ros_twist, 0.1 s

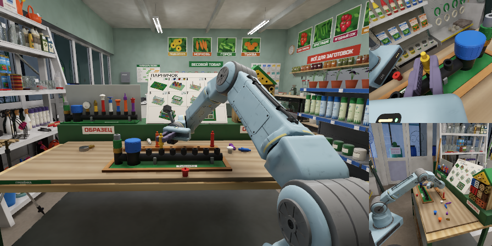R 557 -100 110, -26 96 -9, 97 26 0, 13. Base. Camera 42 324 288, 67 -72 -18, -73 -69 0

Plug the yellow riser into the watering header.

twist: {linear: {x: 0.003, y: -0.004, z: -0.024}, angular: {x: 0.00, y: 0.00, z: 0.00}}
gripper: {position: 0.006}
cmd_vel: {linear: {x: 0.000, y: 0.000}, angular: {z: 0.00}}
